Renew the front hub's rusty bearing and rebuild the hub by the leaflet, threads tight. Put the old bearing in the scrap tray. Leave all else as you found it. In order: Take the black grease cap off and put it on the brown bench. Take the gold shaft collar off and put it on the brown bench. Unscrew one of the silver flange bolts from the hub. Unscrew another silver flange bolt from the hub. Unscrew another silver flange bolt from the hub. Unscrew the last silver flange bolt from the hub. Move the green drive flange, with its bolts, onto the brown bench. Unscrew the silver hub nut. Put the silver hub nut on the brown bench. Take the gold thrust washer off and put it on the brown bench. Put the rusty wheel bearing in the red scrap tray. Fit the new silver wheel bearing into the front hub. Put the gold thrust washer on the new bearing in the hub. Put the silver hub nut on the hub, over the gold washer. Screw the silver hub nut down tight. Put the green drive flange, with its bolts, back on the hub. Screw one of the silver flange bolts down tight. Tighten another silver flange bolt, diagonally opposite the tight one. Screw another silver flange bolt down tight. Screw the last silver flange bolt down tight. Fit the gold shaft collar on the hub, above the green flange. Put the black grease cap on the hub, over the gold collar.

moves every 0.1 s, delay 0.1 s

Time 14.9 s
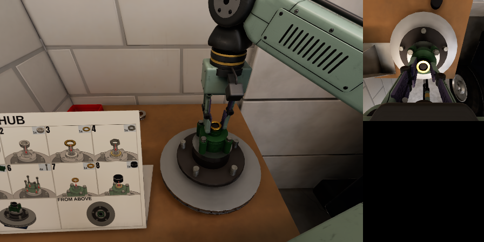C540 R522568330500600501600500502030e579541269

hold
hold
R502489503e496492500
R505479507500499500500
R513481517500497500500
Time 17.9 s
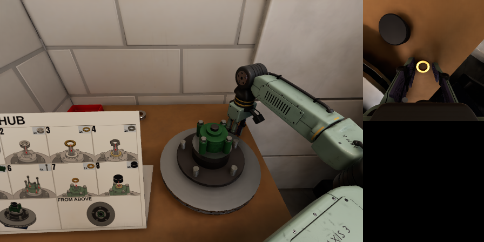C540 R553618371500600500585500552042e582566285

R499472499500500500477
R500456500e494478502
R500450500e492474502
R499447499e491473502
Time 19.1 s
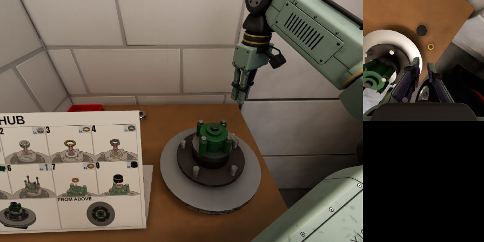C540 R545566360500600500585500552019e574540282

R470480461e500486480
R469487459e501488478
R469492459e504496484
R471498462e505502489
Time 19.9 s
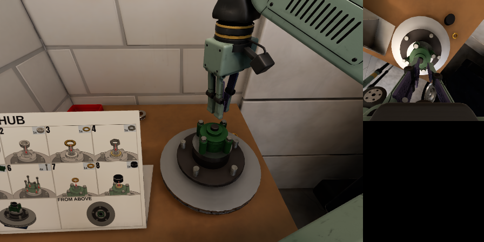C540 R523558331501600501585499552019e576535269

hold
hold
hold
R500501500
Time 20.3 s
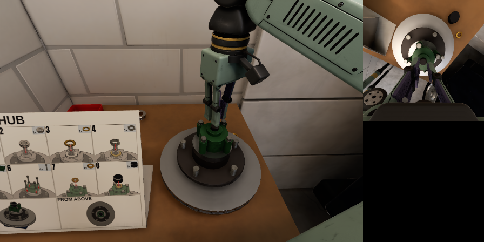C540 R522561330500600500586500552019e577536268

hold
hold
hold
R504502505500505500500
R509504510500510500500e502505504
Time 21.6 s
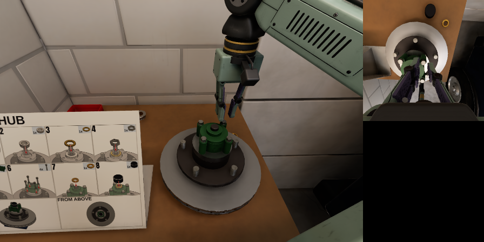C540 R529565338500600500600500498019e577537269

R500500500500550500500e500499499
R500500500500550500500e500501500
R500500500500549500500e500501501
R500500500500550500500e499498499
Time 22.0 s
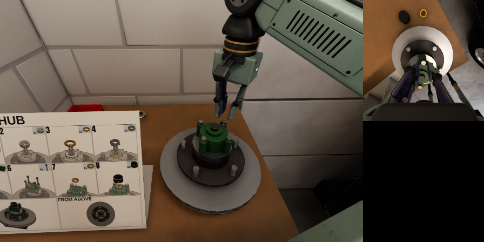C540 R529565338500600500574500433019e578538269

R500500500500550500500e500500500
R500501499500547500500e501503501
R500508500500530500500
R500515500
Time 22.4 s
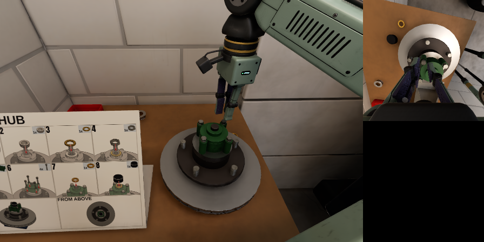C540 R529565338500600500512500401019e578538269

R500515500
R500510500
R500504500500500500500
hold
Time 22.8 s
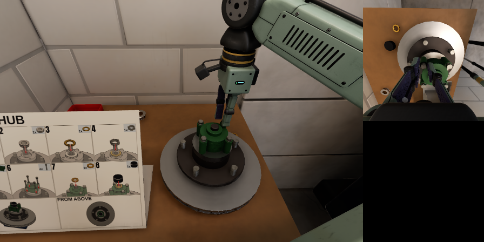C540 R529570338500600500502500400019e579540269

hold
R500500500500500500488
hold
hold
hold
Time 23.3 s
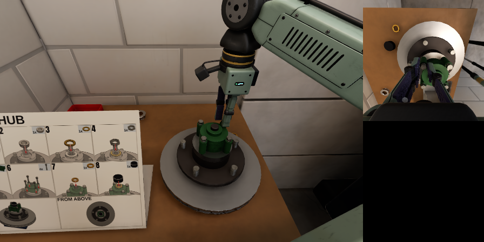C540 R529571338500600500502500400015e579540269

hold
hold
hold
hold
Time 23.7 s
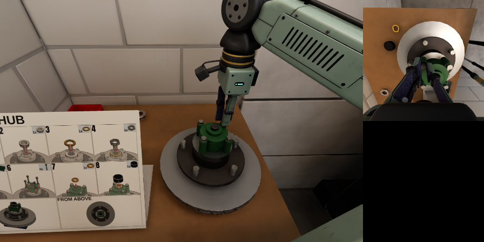C540 R529571337500600500502500400012e579540268

R500500500500497500500
R500500500500482500500
R500500500500465500500
R500500500500456500500e503510507
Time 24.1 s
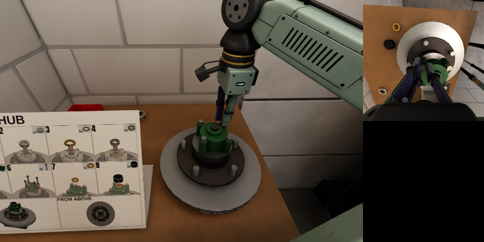C540 R529571337500600500512500401012e580542270

R500500500500454500500e500499500
R500500500500454500500e500499500
R500500500500458500500e500502502
R500500500500472500500
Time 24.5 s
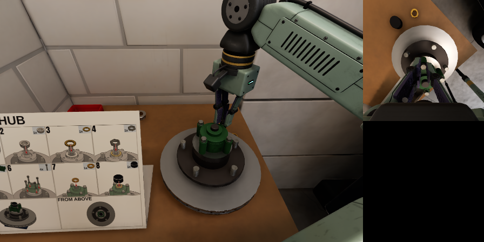C540 R529571338500600500570500428012e580545272

hold
hold
hold
R500500500500521500510e497487491
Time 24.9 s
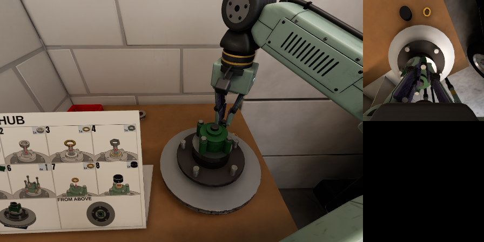C540 R529571338500600500585500447012e581545272

R500500500500543500507
R500499500500552500500e495485490
R500500500500553500500e497492494
R500500500500552501500e499497497
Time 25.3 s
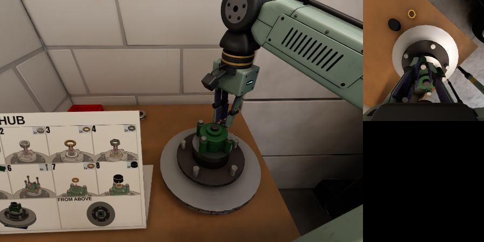C540 R529571338500600500550500413019e579540268

R500500499500550501487e501502501
R500500500500537500500e502504502
R500500500500518500500
R500500500500486500500
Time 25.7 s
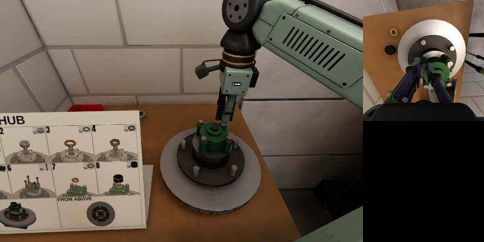C540 R529571337500600500484500401013e579539268

R500500500500459500500
R500500500500446500500e504515511
R500500500500442500500e501503502
R500500501500442500500e500499499
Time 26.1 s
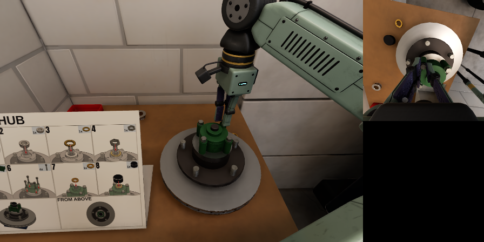C540 R529571337500600500528500404012e580545272

R500500501500446500500e499499500
R500500501500466500500
R500500501500487500500
hold
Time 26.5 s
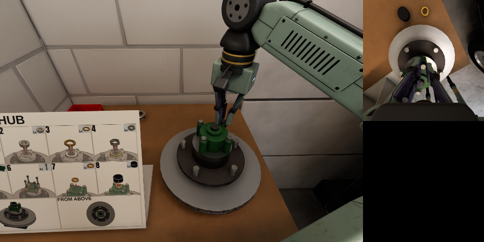C540 R529571337500600500584500446011e580545272

hold
R500500501501521500510e497487491
R500500501501541500508
R500500501500550500500e496485490
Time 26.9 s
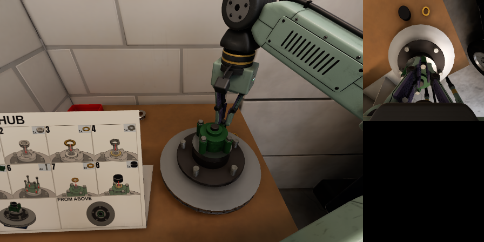C540 R529571337500600500580500439011e580543271

R500500500500551500500e497493495
R500500500500551500500e499497497
R500500499500550500500e500499499
R500500500500551500500e501500499
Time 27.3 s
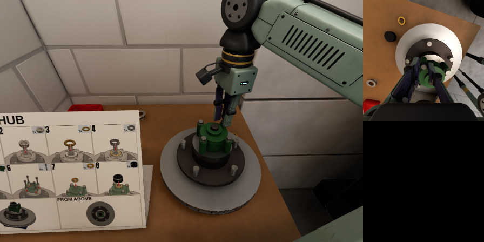C540 R529571338500600500519500402019e578539268

R500500500500548500487e500501500
R500500500500536500500
R500500500500519500500
R501500501500489500500
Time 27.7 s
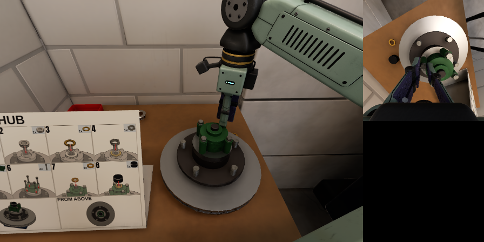C540 R529570337500600500456500410013e578538267

R501500501500462500500
R501500501500448500500e507521514
R500500501501446500500e503509506
R500500501501445500500e501502501
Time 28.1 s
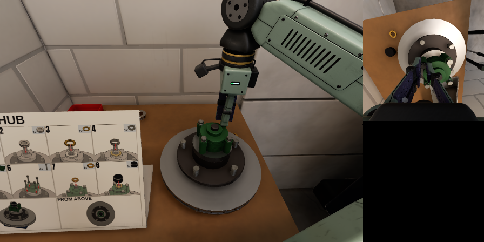C540 R529571337500600500493500400012e580543271

R500500501500445500500e500500500
R500500501500445500500e500501501
R500500501500449500500e500499499
R500500501500467500500
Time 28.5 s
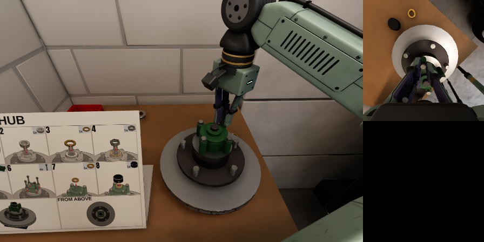C540 R529571337500600500566500425012e580544272

R500500501500486500500
hold
hold
R500500501501522500510e497487490
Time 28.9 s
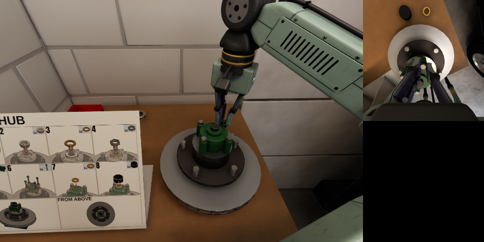C540 R529571337500600499585499447012e580545272

R500500501501543500507
R500500500500552500500e495485489
R500499500500553500500e499497497
R500500500500553501500e501502500
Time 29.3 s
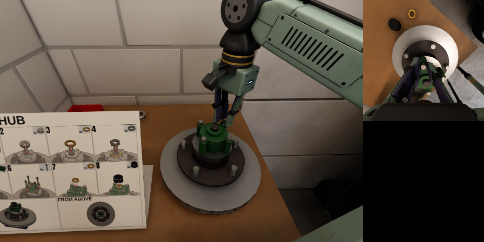C540 R529571338500600500551500414019e579539268

R500500500500554500500e501500499
R500500499500554500500e499496497
R500500500500551500488e499497497
R500500500500537500500e501502500
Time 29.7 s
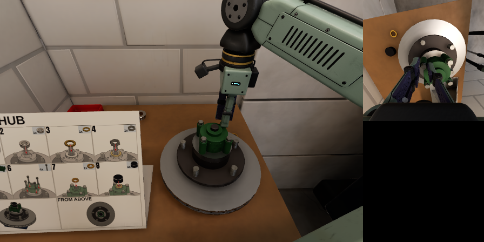C540 R529571338500600500476500403019e578538267

R500500500500519500500
R500500501501487500500
R500500501501459500500e506519513
R500500501500445500500e505518513
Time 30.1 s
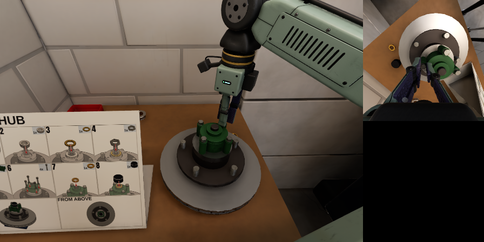C540 R529571337500600500451500413012e579540268

R500500501500443500500e502508506
R500500501500443500500e500500500
R500500501500443500500e500501501
R500500501500443500500e501503502
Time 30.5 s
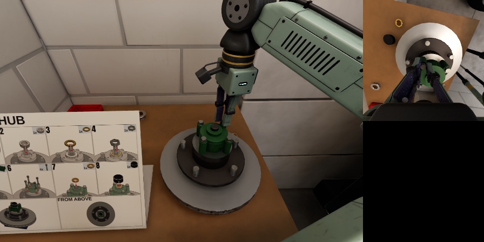C540 R529571337500600500529500404011e580544271

R500500501500446500500e500499499
R500500501500465500500e499495497
hold
hold
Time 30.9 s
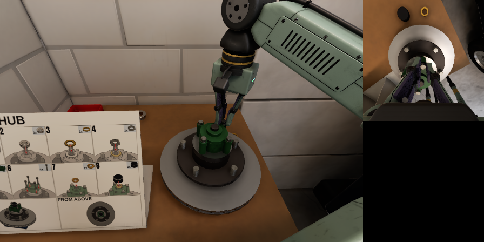C540 R529571337500600500584500446011e580544271

hold
R499500500501522500510
R499500501501543500507
R500500501500552500500e496487491
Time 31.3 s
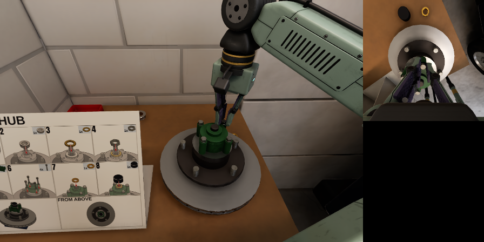C540 R529571337500600500579500438012e580542270

R500499500500554501500e499499499
R500500499500554501500e500500498
R500500500500553500500e499498498
R500500500500553500500e499498499
